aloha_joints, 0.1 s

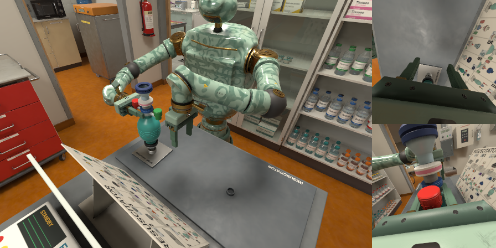R joints 72 30 -67 78 -43 59 -101, 560 4 229, -4 100 -1, 100 4 -1, 38. L joints 93 31 -70 86 133 -135 14, 550 174 193, 0 0 -100, 100 1 0, 69. Torso joints 288. Base. Camera 925 489 625, -62 -49 -61, -63 77 2
[1.617, 0.540, -1.216, 1.504, 2.322, -2.358, 0.248, 0.62, 1.261, 0.528, -1.164, 1.354, -0.756, 1.032, -1.768, 0.35, 0.288, 0.000, 0.000, 0.000]

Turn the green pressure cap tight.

[1.617, 0.540, -1.216, 1.505, 2.322, -2.358, 0.249, 0.62, 1.268, 0.506, -1.170, 1.302, -0.749, 1.062, -1.757, 0.26, 0.288, 0.000, 0.000, 0.000]
